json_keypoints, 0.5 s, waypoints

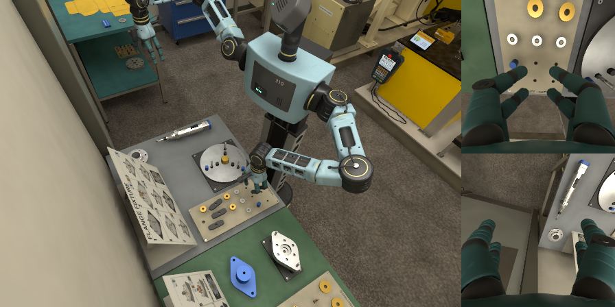R 329 -493 396, 0 0 -100, 0 100 0, 112, tips 19 -66 131, 19 66 131, -19 66 131, -19 -66 131. L 346 151 102, 1 -1 -100, -23 -97 0, 28, tips 18 22 131, 19 -22 131, -19 -22 131, -19 22 131. Base. Camera 845 428 1079, -45 -38 -81, -69 72 5
{"right": {"points": [328.8, -493.6, 516.5, 328.6, -559.1, 396.2, 328.5, -427.4, 396.7], "thumb": [18.6, -65.8, 131.2], "index": [18.6, 65.7, 131.2], "middle": [-18.6, 65.7, 131.2], "ring": [-18.6, -65.7, 131.2]}, "left": {"points": [345.3, 151.3, 222.4, 340.4, 127.1, 102.5, 351.6, 174.1, 102.3], "thumb": [18.1, 22.5, 131.4], "index": [18.6, -22.0, 130.8], "middle": [-18.6, -21.9, 130.7], "ring": [-18.6, 21.5, 131.1]}, "base": [0.0, 0.0, 0.000]}

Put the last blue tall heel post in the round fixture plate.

{"right": {"points": [329.1, -493.4, 516.4, 328.8, -559.0, 396.3, 328.8, -427.3, 396.5]}, "left": {"points": [337.9, 209.8, 150.0, 332.6, 186.1, 30.1, 342.6, 232.8, 29.9], "thumb": [18.1, 22.4, 131.4], "index": [18.6, -21.9, 130.8], "middle": [-18.6, -22.0, 130.7], "ring": [-18.6, 21.2, 131.1]}}
